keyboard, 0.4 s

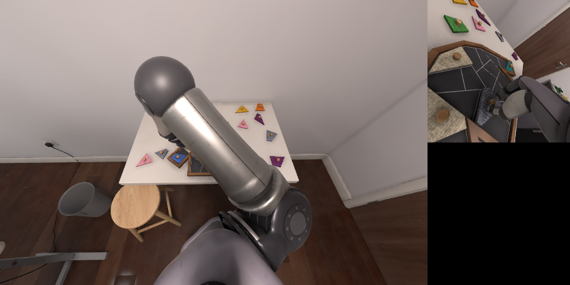R -64 565 330, 0 100 0, 100 0 -7, 4, tips 12 26 105, 13 48 106, 5 37 56, -8 35 50. Base. Head -40 55. Camera 602, 0 82 57, 100 0 0

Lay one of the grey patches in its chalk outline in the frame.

> f7 x4
